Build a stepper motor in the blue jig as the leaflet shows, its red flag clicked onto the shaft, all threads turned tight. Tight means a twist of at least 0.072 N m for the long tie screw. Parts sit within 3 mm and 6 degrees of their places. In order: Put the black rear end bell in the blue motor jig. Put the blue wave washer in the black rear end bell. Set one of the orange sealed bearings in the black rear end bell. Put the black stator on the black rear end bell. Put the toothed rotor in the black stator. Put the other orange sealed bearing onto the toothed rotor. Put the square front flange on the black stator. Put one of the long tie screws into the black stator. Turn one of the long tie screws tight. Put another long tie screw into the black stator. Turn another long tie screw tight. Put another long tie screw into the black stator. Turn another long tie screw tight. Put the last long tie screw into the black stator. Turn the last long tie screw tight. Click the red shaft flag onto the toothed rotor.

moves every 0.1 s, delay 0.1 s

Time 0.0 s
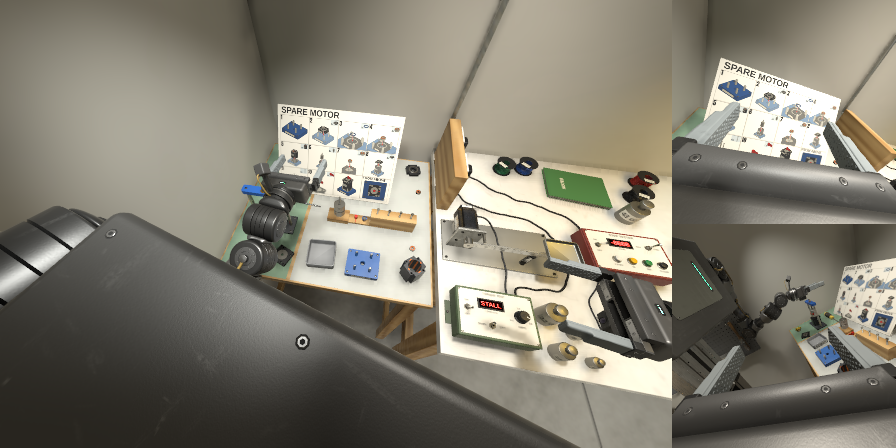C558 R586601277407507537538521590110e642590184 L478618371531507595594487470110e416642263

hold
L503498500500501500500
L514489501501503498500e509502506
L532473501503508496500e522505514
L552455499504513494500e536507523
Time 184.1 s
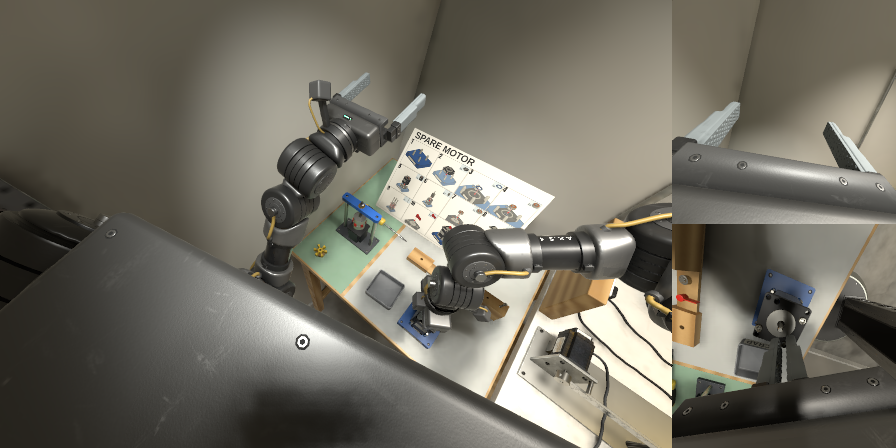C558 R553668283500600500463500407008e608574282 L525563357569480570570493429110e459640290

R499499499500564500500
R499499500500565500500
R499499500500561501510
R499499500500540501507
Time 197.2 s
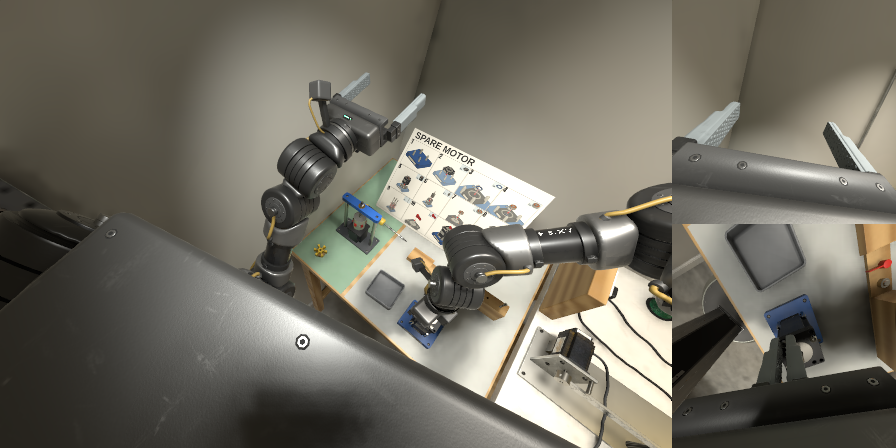C558 R553668283500600501591500541007e606569284 L525563357569480570570493429110e459640289

R500500498499565500500e503506497
R500499498499564500500
R499499498500564500500
R499499498500565500500
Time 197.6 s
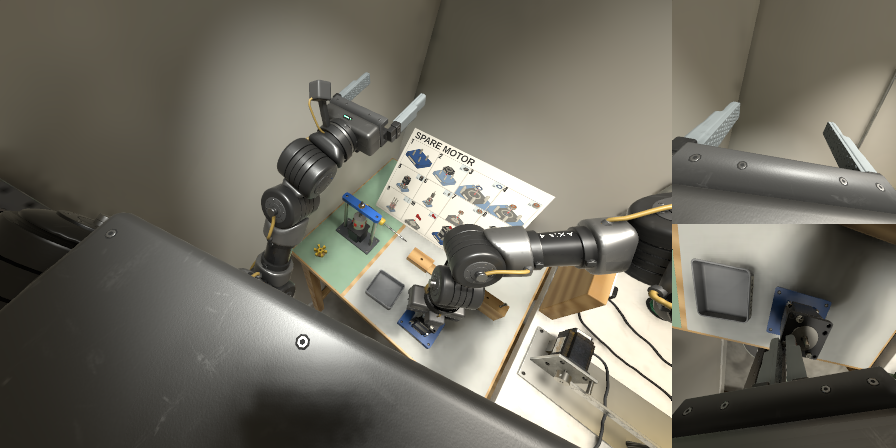C558 R553668283500600500593500464007e607571283 L525563357569480570570493429110e459640290

R499499498500565501500e503506496
R499499498500565501500
R499499498500564501500e502504497
R498499498499565501500e499495502
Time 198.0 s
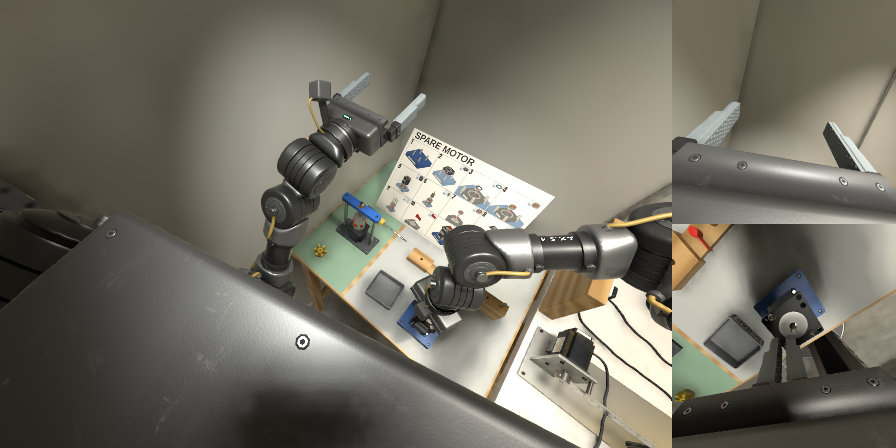C558 R553668283500600501530500405007e608574282 L525563357569480570570493429110e459640289

R498499499499564501500
R498499499500565500500
R498499499500565500500e501505498
R498499499500565500500
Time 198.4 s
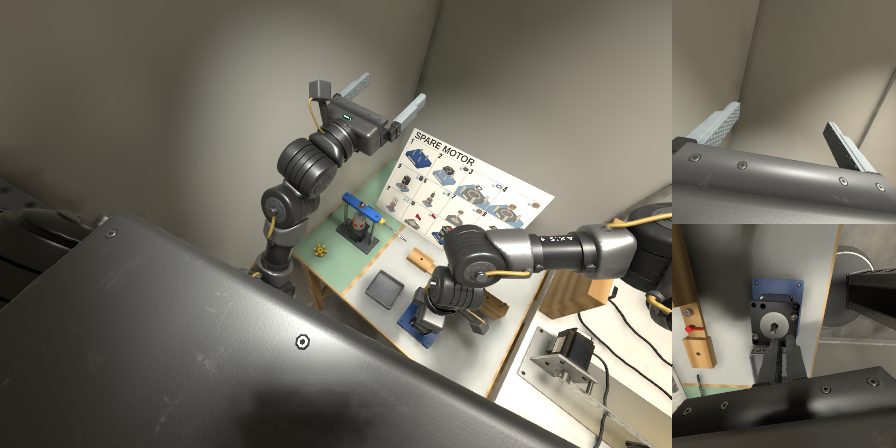C558 R553668283501600500445501416007e608574282 L525563357569480570570493429110e459640290

R499499500500564501500e499494502
R499499500500561501510
R499499500500540501507
R499499500500517500500
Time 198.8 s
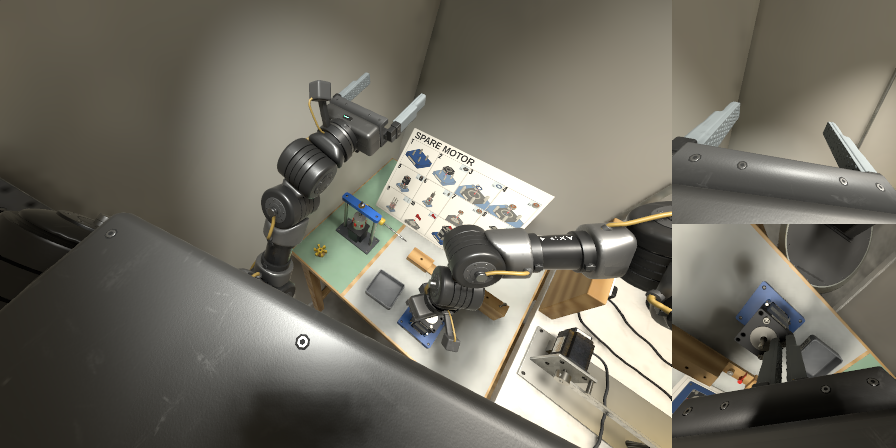C558 R553668283500600500401500490010e608574282 L525563357569480570570493429110e459640290

hold
hold
hold
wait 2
R500500500500475500500e498494503
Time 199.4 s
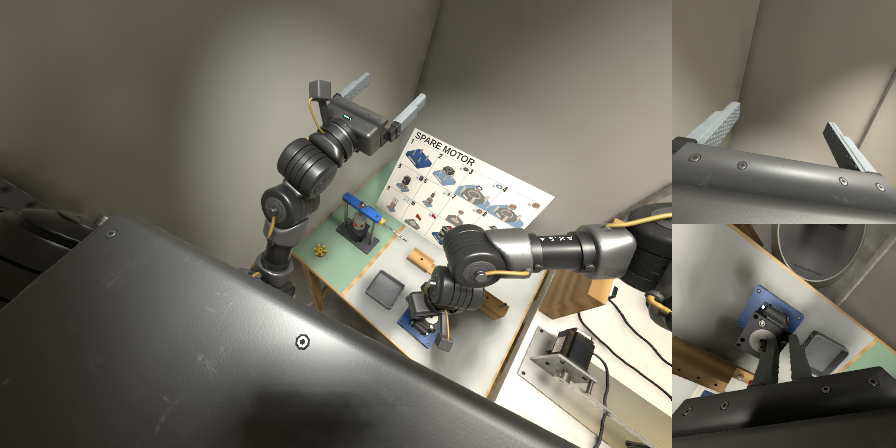C558 R553668283500600500400500492014e608574282 L525563357569480570570493429110e459640290

R500500500500450500500
R500500500500437500500
R500500499500436500500e498491504
R500500500500435500500
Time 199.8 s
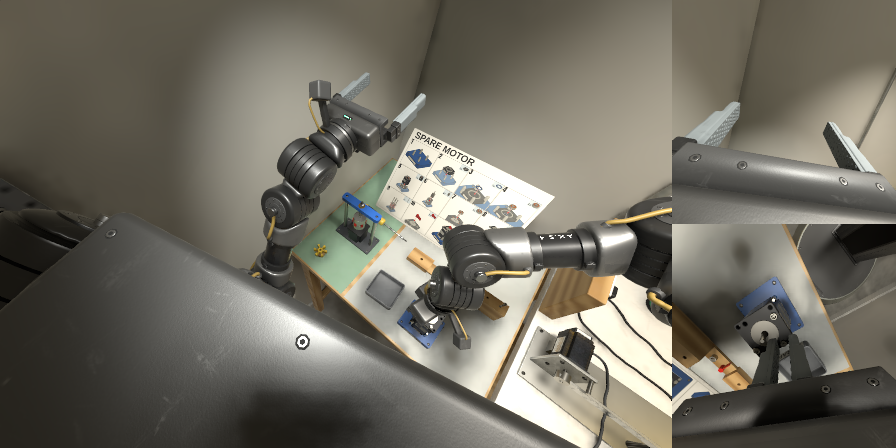C558 R553668283500600500425500434014e607571283 L525563357569480570570493429110e459640290

R500500500500435500500
R500499500500435500500
R500499500500435500500e496491504
R500500500500436500500
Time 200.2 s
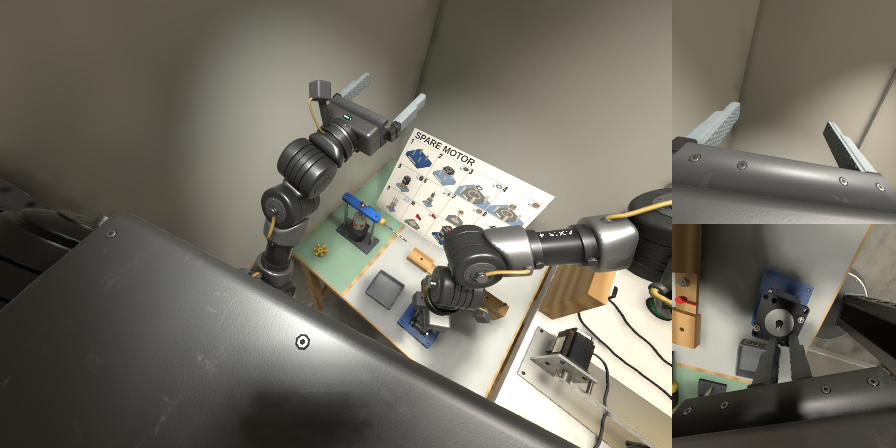C558 R553668283500600500494500400014e606569284 L525563357569480570570493429110e459640290

R500500500500436500500
R500500500500436500500e496492504
R500500500500435500500
R500500499500435500500
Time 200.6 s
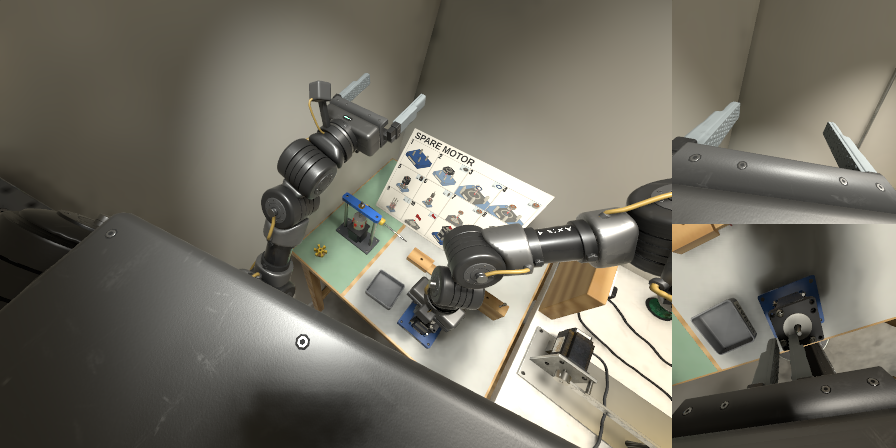C558 R553668283500600500573500432014e605566286 L525563357569480570570493429110e459640289

R500500500500435500500e495490505
R500499500500435500500e500498501
R500500500500435500500
R500500499500435500500
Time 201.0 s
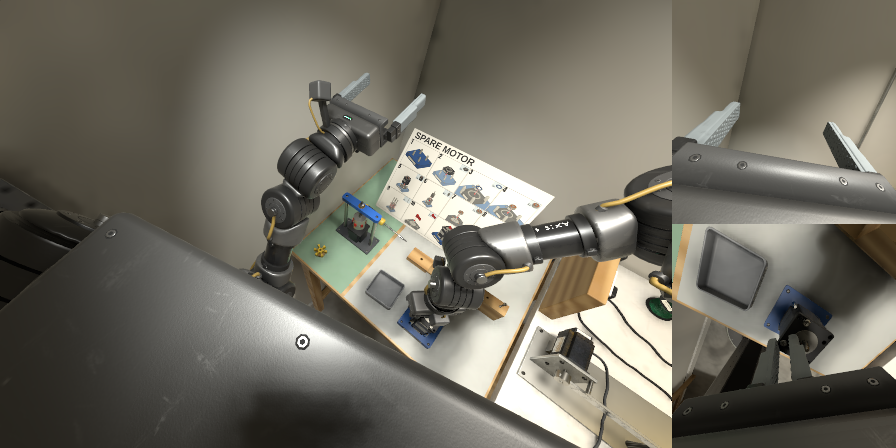C558 R553668283500600500597500526014e603564287 L525563357569480570570493429110e460640290

R500500500500435500500
R500500500500435500500e504503498
R500500500500435500500
R500500499500436500500
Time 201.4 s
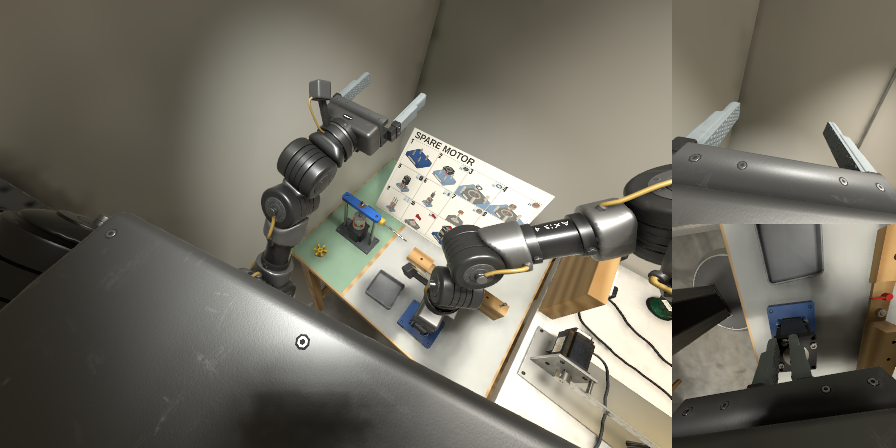C558 R553668283500600500550500587014e603563287 L525563357569480570570493429110e459640290

R500500500500435500500
R500500500500435500500e503503498
R500500500500435500500
R500500499500435500500
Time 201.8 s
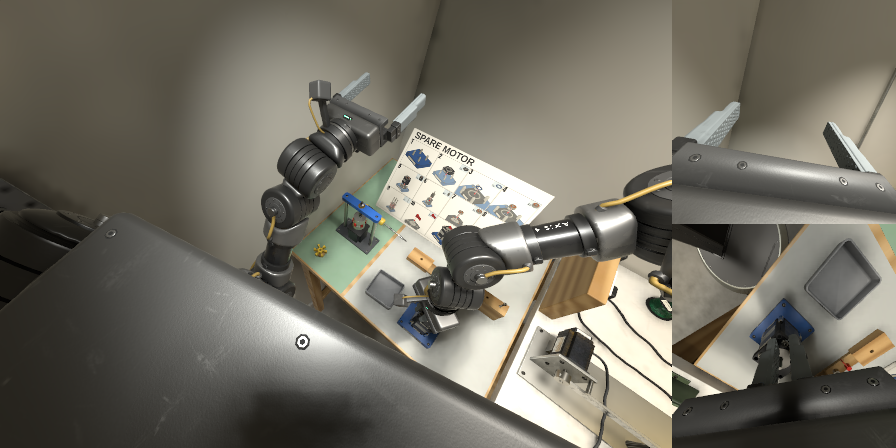C558 R553668283500600500454500589014e604564287 L525563357569480570570493429110e459640289

R500499500500439500500
R500499500500460500500
R500500500500483500486
hold
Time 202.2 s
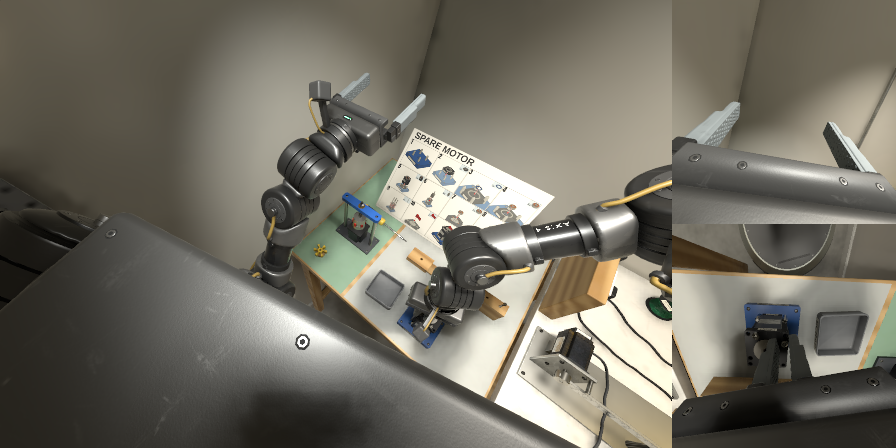C558 R553668283500600500409500542014e602563288 L525563357569480570570493429110e459640290

hold
hold
hold
hold
R500500500500525500500
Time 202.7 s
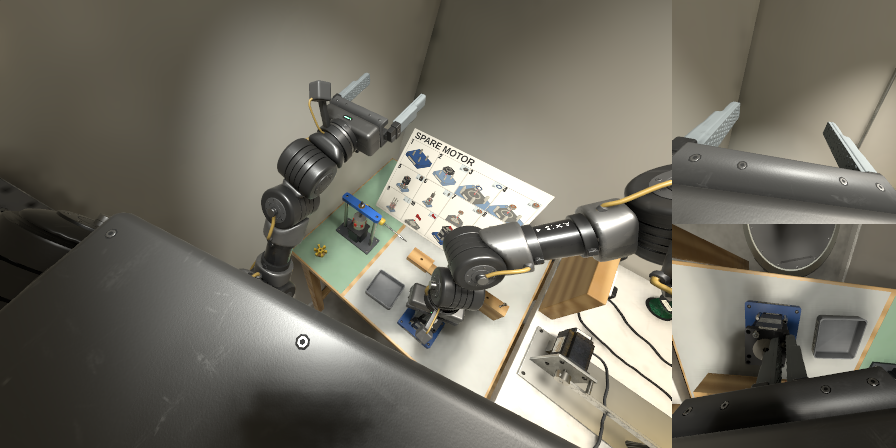C558 R553668283500600500408500539008e603563288 L525563357569480570570493429110e459640290

R500500500499550500500
R500500500499563500500
R501500500500565500500
R501500500500565500500e504507496
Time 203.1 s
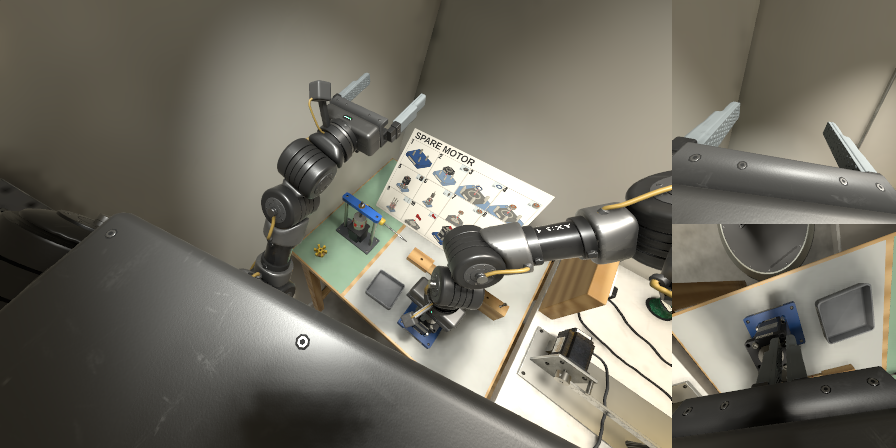C558 R553668283500600500450500587008e605566286 L525563357569480570570493429110e459640289

R501500499500565500500
R501500499500565500500
R501500499500565500500
R501500499500565500500e502506497
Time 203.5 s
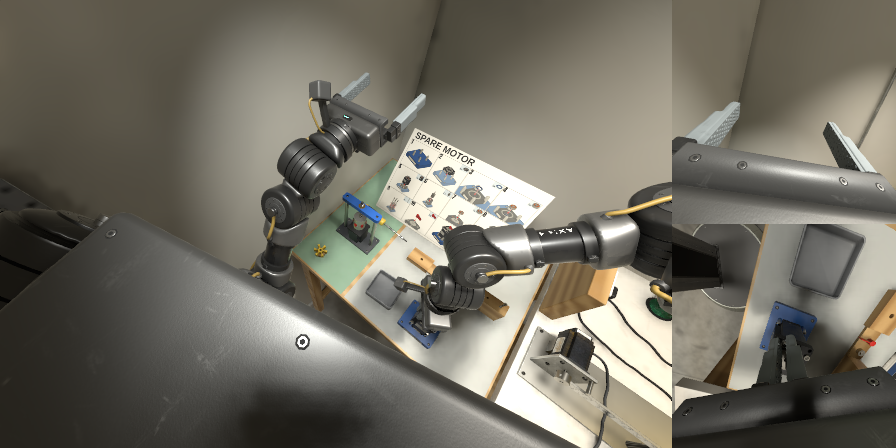C558 R553668283499600500537500593008e607569284 L525563357569480570570493429110e459640289

R501500498500565499500
R501500498499564500500
R500500498499564500500
R500500498499565500500
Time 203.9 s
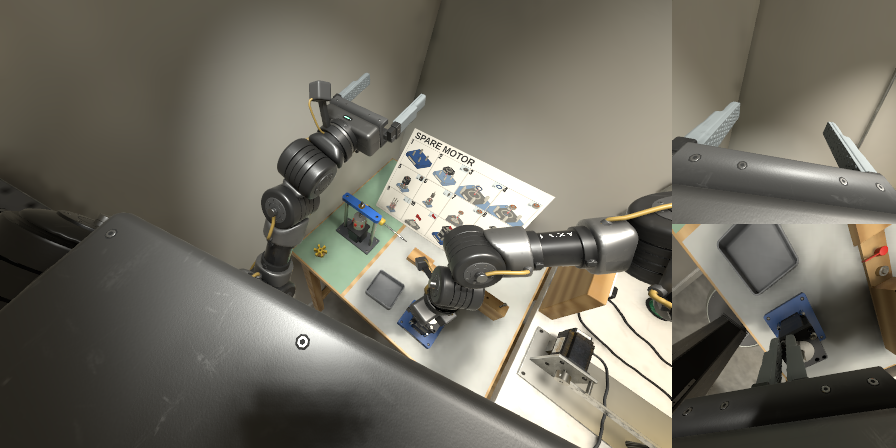C558 R553668283500600501592500540008e607571283 L525563357569480570570493429110e459640289

R500500497499565500500e501506498
R500500497500565500500
R499500497500564500500
R499500498499564500500e499499501
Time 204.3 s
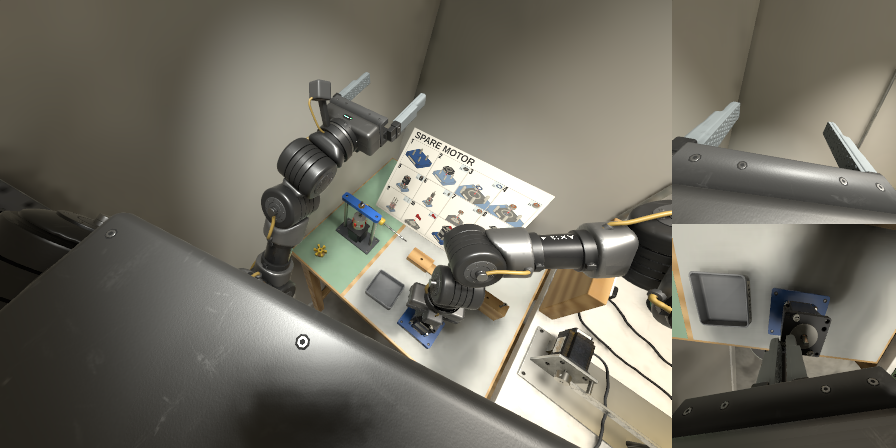C558 R553668283500600501583500444008e608574281 L525563357569480570570493429110e459640290

R499500498499564501500e498495502
R498499498500565501500
R498499498500565501500
R498499499500564501500e501503498
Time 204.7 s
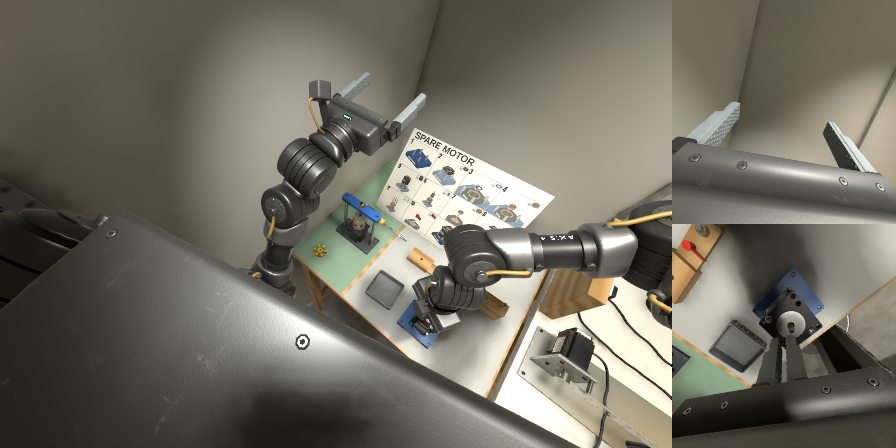C558 R553668283500600501508501400008e608575281 L525563357569480570570493429110e459640290

R498499499500565501500e498493503
R498499499500565500500
R498499499500565500500e500502500
R498499500500565501500
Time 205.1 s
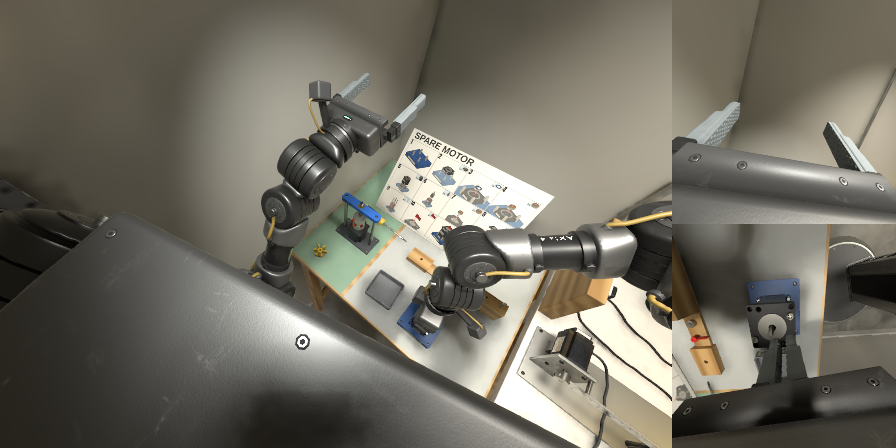C558 R553668283501600500428501431008e608574282 L525563357569480570570493429110e459640290

R499499500500561501510e503504497
R499499500500540501507
hold
R499499500500503500500
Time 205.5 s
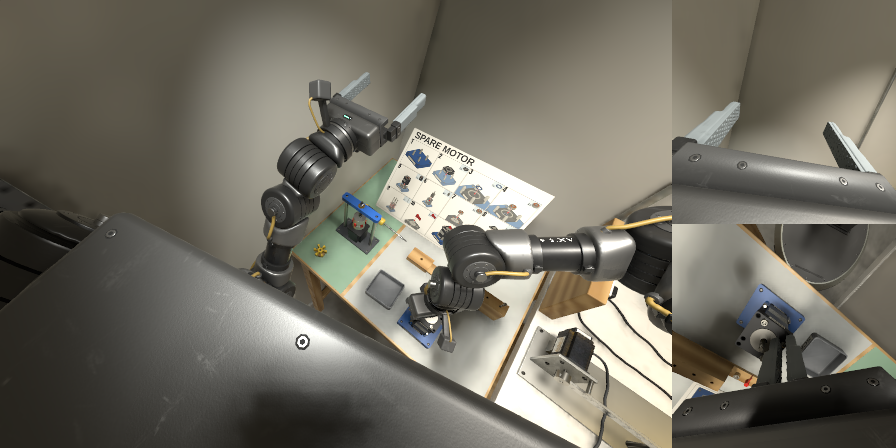C558 R553668283500600500400500492014e608575281 L525563357569480570570493429110e459640290

R500500500
hold
hold
hold
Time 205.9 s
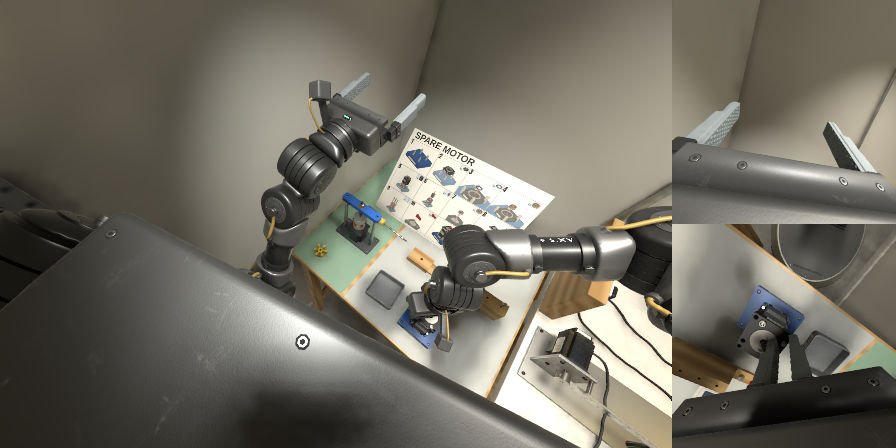C558 R553668282500600500400500493015e608575281 L525563357569480570570493429110e459640290

R500500500500475500500
R499500501500450500500
R499500501500437500500
R500500500500436500500e498491504
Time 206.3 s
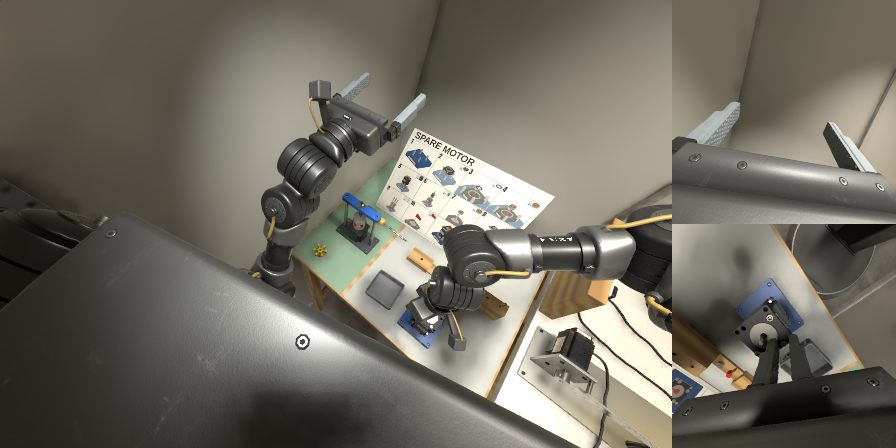C558 R553668283500600500412500452015e608575282 L525563357569480570570493429110e459640290

R500500499500435500500
R500500500500435500500
R500500500500436500500e497492504
R500499500500435500500
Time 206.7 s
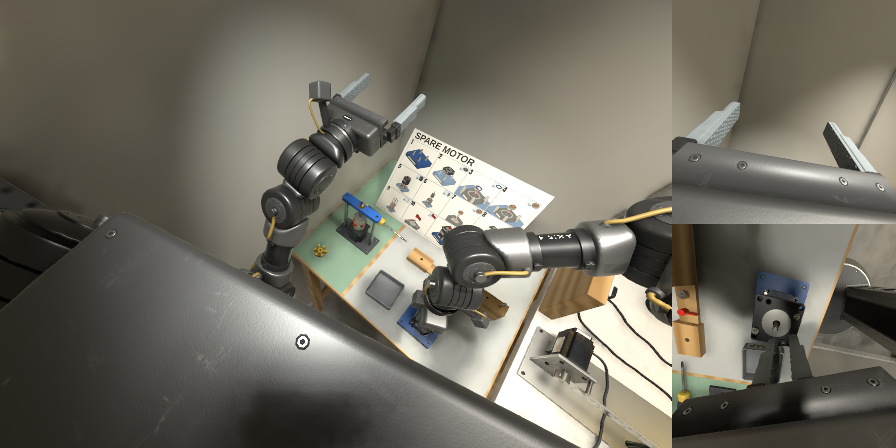C558 R553668283500600500493500400015e607571283 L525563357569480570570493429110e459640289

R500499499500435500500
R500500500500436500500e497492504
R500500500500435500500
R500500500500435500500
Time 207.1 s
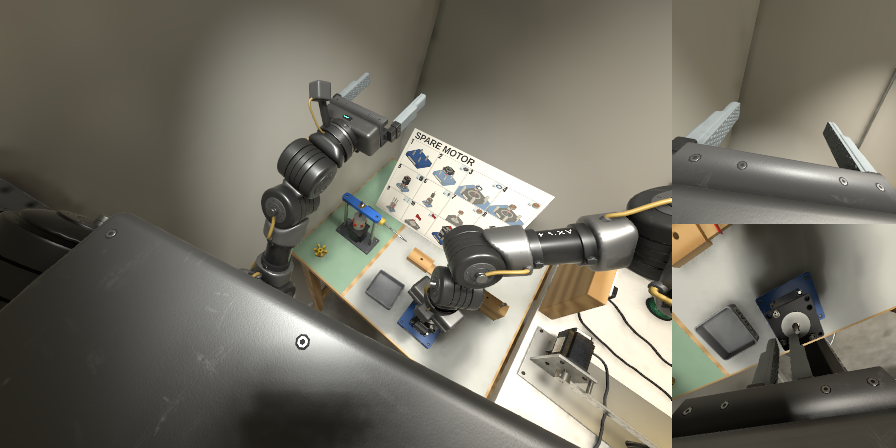C558 R553668283500600500573500432015e605568285 L525563357569480570570493429110e459640290

R500500500500436500500e496492504
R500500500500436500500
R500500500500435500500
R500500500500435500500e497491504
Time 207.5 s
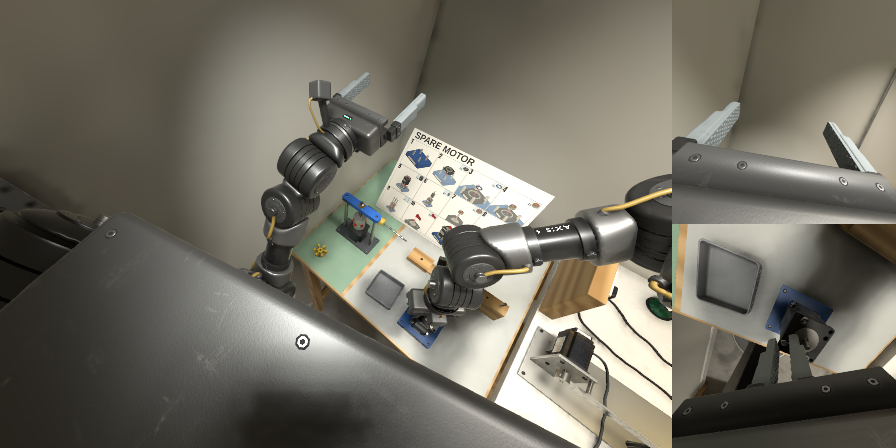C558 R553668283500600500600500503015e604566286 L525563357569480570570493429110e459640290

R500499500500436500500
R500499500500436500500e502501499
R499500499500435500500
R500501499500439500500
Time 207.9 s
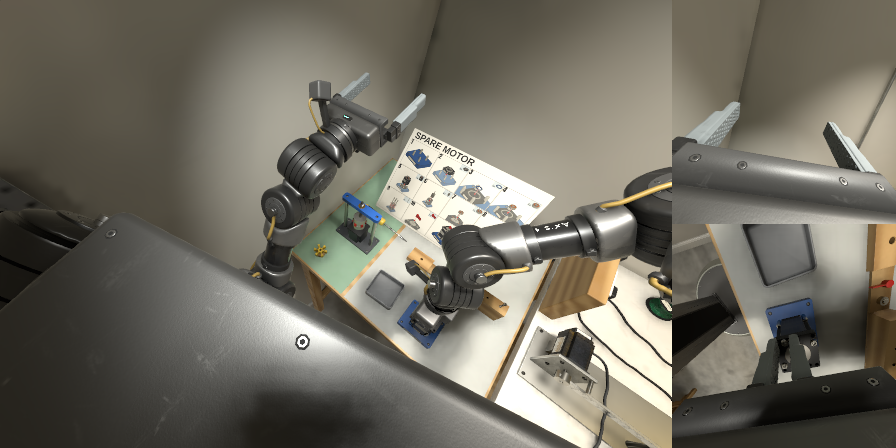C558 R553668283500600500552500586015e603564287 L525563357569480570570493429110e459640290

R501500500500459500500
R500499500500483500485
hold
hold
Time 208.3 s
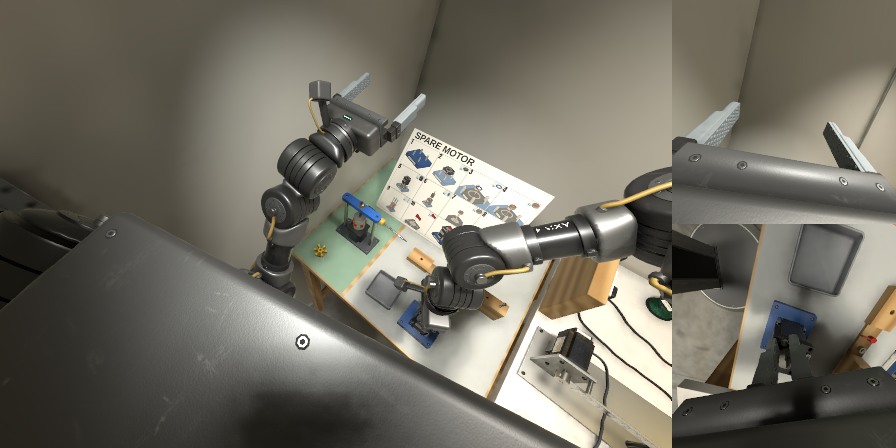C558 R553668283500600500517500598014e603563287 L525563357569480570570493429110e459640289

hold
hold
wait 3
R500500499499520500500
R500500499500540501500
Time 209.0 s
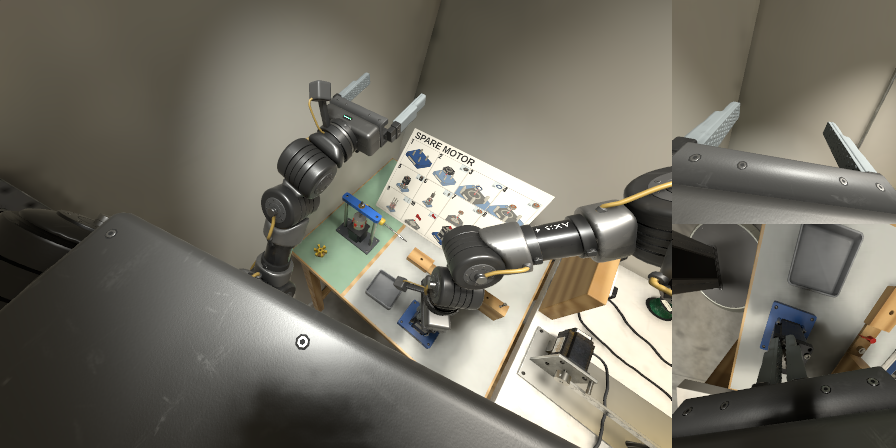C558 R553668283500600500519499598007e603564287 L525563357569480570570493429110e459640289

R500500499500552501500
R500500499500553500500e502505498
R500500499499553500500
R499500499500552500500
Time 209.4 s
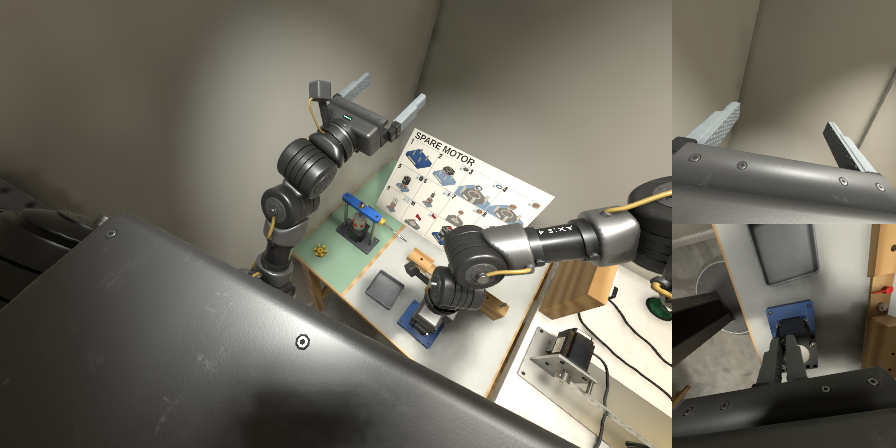C558 R553668283500600500577500563007e604566286 L525563357569480570570493429110e459640290

R499500499500552500500
R499500499500552500500
R499500500500553500500e502505498
R499500500500550500500
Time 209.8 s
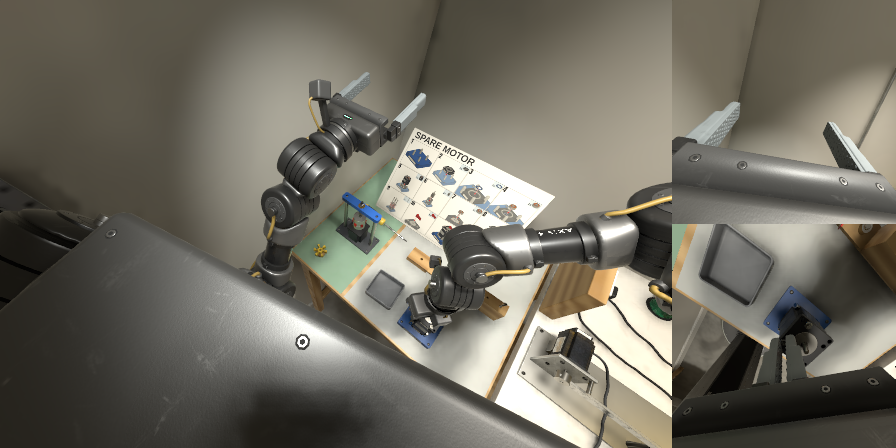C558 R553668283500600500600500496007e606569285 L525563357569480570570493429110e459640290

R499500500500538500500
R499500500500526500500
R500500500500518501500
R500500500500516501500
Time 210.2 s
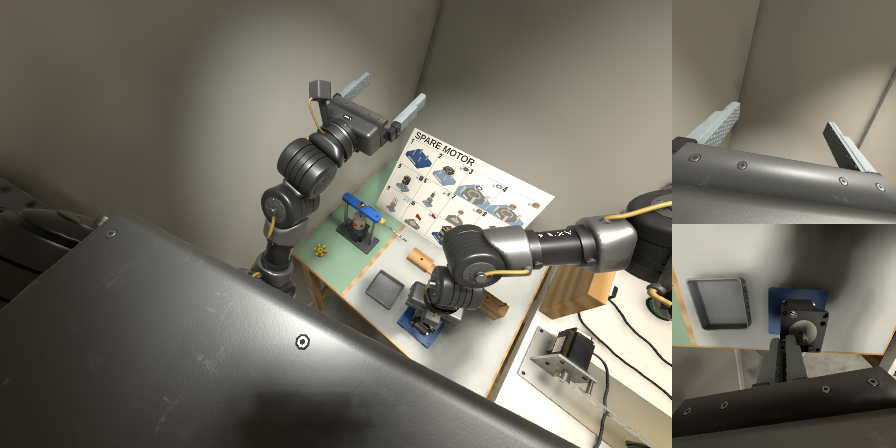C558 R553668283500600500588500452007e606570284 L525563357569480570570493429110e459640290

R500500500500516500500
R500500500500516499500
R500500500500516500500
R500500500500516500500e500500500
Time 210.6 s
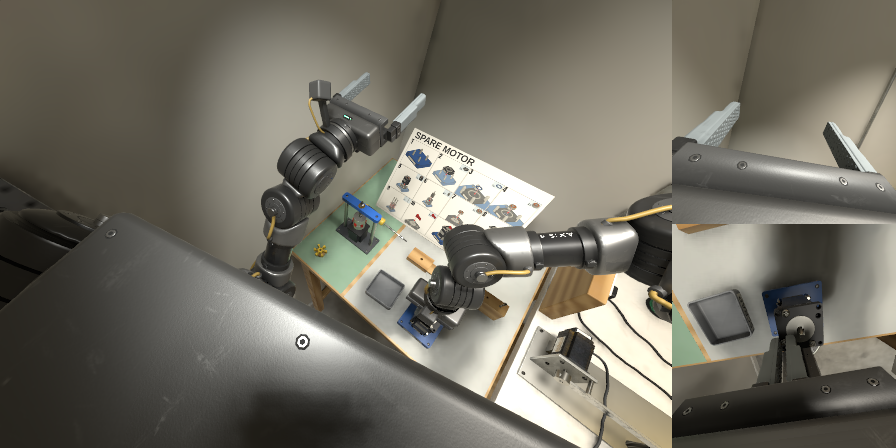C558 R553668283500600500575500434007e607571283 L525563357569480570570493429110e459640290

R500500500500516500500
R500500500500516500500
R500500500500517500500
R500500500500517500500
